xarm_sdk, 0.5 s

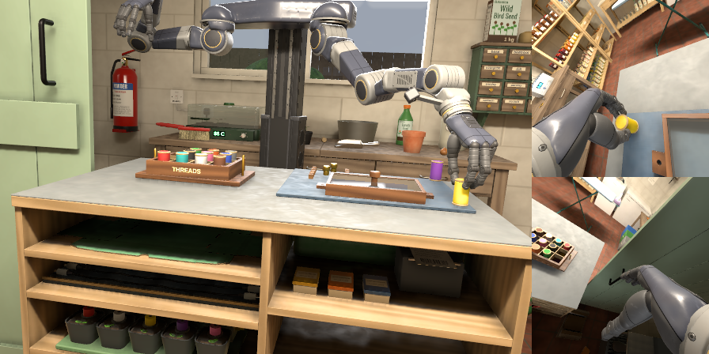R 405 -309 1280, 0 0 -100, 100 0 0, 96, tips 15 -12 123, 21 106 124, 4 106 125, -13 107 122, -28 104 102. L 596 641 961, 0 0 -100, -77 -63 1, 25, tips 15 -26 124, 24 -66 125, 7 -66 125, -10 -40 59, -21 -40 53. Base. Camera 1576 576 1115, -92 -35 -18, -36 93 5
right.set_servo_cartesian([404.7, -309.4, 1279.7, -179.9, 0.0, 90.0])
right.set_gripper_position(850)
right.move_thumb(15.0, -12.1, 123.1)
right.move_index(21.1, 105.7, 124.2)
right.move_middle(4.0, 106.3, 125.3)
right.move_ring(-12.5, 106.7, 121.6)
right.move_little(-28.1, 104.4, 102.2)
left.set_servo_cartesian([595.5, 641.2, 961.3, 179.7, 0.0, -50.7])
left.set_gripper_position(222)
left.move_thumb(14.9, -26.0, 124.2)
left.move_index(23.8, -65.7, 125.5)
left.move_middle(6.5, -66.5, 124.9)
left.move_ring(-9.6, -40.2, 58.5)
left.move_little(-21.1, -39.8, 53.1)
base.move(0.0, 0.0, 0.0)

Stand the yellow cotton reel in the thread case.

right.set_servo_cartesian([404.6, -309.6, 1279.7, -179.9, 0.0, 90.0])
right.move_thumb(14.9, -12.0, 123.1)
left.set_servo_cartesian([596.7, 616.3, 1044.4, 179.8, 0.1, -53.6])
left.set_gripper_position(89)
left.move_thumb(16.1, -37.8, 121.3)
left.move_index(22.8, -58.8, 123.6)
left.move_middle(6.4, -61.6, 123.3)
left.move_ring(-10.5, -41.7, 56.7)
left.move_little(-21.0, -40.6, 51.7)
base.move(0.2, 0.2, 0.0)
